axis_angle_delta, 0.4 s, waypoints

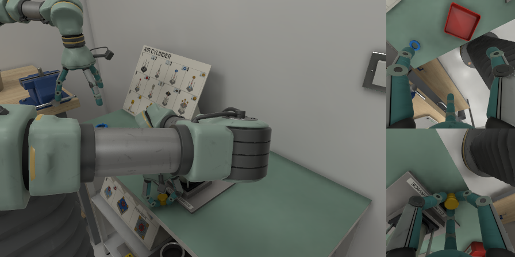R 413 -97 14, 0 0 -100, -42 91 0, 21, tips 0 -17 145, 16 9 146, -17 10 146. L 411 254 223, 0 0 -100, 0 -100 0, 142, tips 0 82 147, 71 -41 147, -71 -41 147. Base. Camera 81 -571 566, 60 63 -50, 71 -70 -3

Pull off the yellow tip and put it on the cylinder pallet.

right position: 0.1 -0.1 0.0; rotation: -0.77 0.54 -0.34 0.2; gripper: 2.6; thumb: 0.0 -0.3 0.0; index: 0.3 0.2 0.0; middle: -0.3 0.2 0.0
left position: 0.0 0.0 0.0; rotation: 0.85 0.52 -0.05 0.1
base: 0.0 0.0 0.0
